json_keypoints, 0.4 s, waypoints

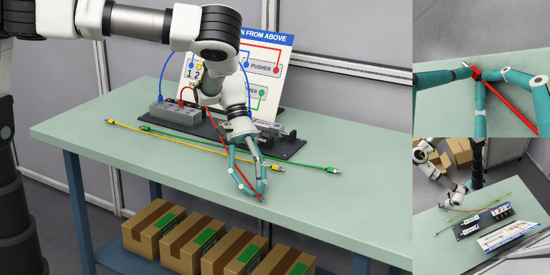R 328 -589 13, -44 -47 -77, 53 56 -64, 12, tips 0 -20 199, 8 3 199, -8 3 199. Base. Camera -763 -1052 759, 78 44 -44, 48 -88 -3
{"arm": {"points": [380.6, -533.0, 104.4, 319.1, -598.1, 22.9, 336.1, -580.2, 2.2], "thumb": [0.0, -20.4, 198.9], "index": [7.6, 2.9, 198.8], "middle": [-8.4, 3.3, 198.6]}, "base": [0.0, 0.0, 0.000]}

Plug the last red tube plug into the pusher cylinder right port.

{"arm": {"points": [381.6, -534.8, 102.4, 320.9, -599.0, 19.9, 336.2, -582.9, 1.2], "thumb": [0.0, -19.1, 200.5], "index": [-6.8, -1.3, 193.5], "middle": [6.2, -1.9, 194.5]}, "base": [0.0, 0.4, 0.000]}
